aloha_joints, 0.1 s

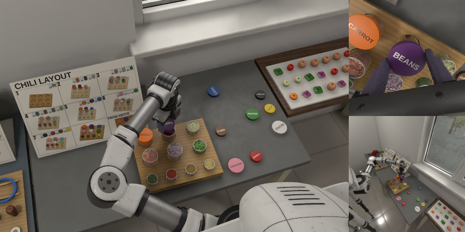R joints -58 106 88 107 74 87 94, 717 28 117, 0 0 -100, 61 -79 0, 58. Torso joints 568. Base. Camera 109 241 1165, 50 -20 -84, -33 -94 3
[-1.013, 1.847, 1.538, 1.861, 1.296, 1.522, 1.643, 0.52, 0.568, 0.000, 0.000, 0.000]

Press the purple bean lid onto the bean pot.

[-1.014, 1.848, 1.539, 1.861, 1.298, 1.522, 1.644, 0.43, 0.568, 0.000, 0.000, 0.000]
